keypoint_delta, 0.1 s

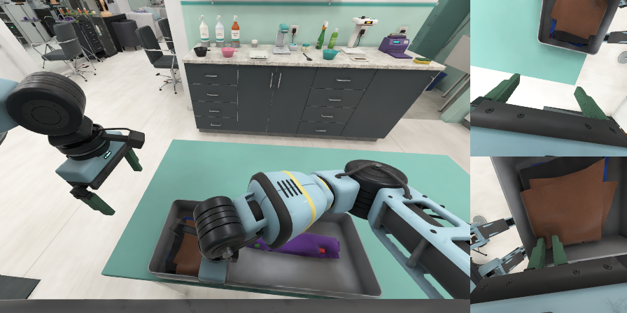R -48 475 100, -11 99 -3, 9 4 99, 15. L -259 327 220, 1 100 0, -11 0 -99, 108. Base. Head 0 46. Camera 1347, 0 72 70, 100 0 0

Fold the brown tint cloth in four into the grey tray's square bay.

R500484501500500500500500500 L500500500 B500500500
